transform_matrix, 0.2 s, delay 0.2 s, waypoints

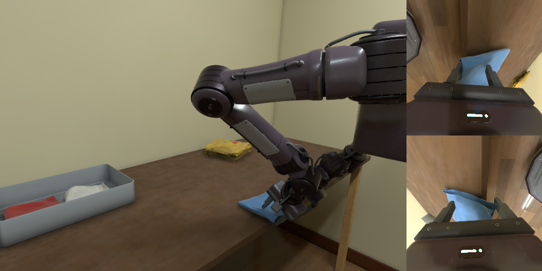R 346 -67 814, 56 20 -80, -82 1 -57, 93. L 348 37 815, 56 -21 -80, 82 -1 57, 54. Base. Camera -51 747 1271, 70 -68 -25, -69 -72 2
right matrix: 0.109 -0.821 0.561 0.346 -0.979 0.008 0.201 -0.067 -0.170 -0.571 -0.803 0.814; gripper: 0.093
left matrix: 0.127 0.820 0.558 0.348 0.977 -0.006 -0.213 0.037 -0.172 0.572 -0.802 0.815; gripper: 0.054
base: 0.000 0.000 0.000

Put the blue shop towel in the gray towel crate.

right matrix: 0.109 -0.820 0.562 0.338 -0.979 0.009 0.204 -0.067 -0.172 -0.572 -0.802 0.820; gripper: 0.041
left matrix: 0.123 0.821 0.558 0.339 0.978 -0.005 -0.208 0.037 -0.168 0.571 -0.803 0.821; gripper: 0.034
